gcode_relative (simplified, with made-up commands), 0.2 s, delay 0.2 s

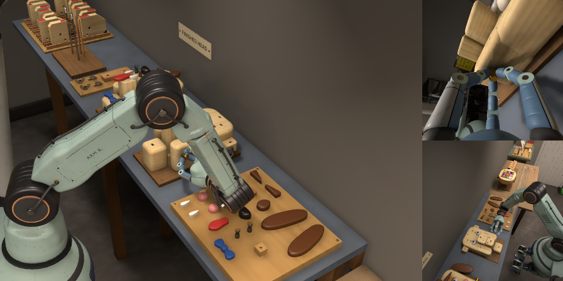R 406 119 60, -14 98 -17, 2 -16 -99, 12, tips 0 -13 146, 13 8 146, -12 8 146. Base. Camera -16 -933 957, 35 73 -59, 91 -42 2

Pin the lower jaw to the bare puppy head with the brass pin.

G91 G1 X0.3 Y-1.1 Z0.0 A0.0 B0.0 C0.0 S16.7
M100 (thumb) 0.0 -5.4 1.2
M100 (index) 7.3 3.7 1.8
M100 (middle) -7.0 4.7 2.2
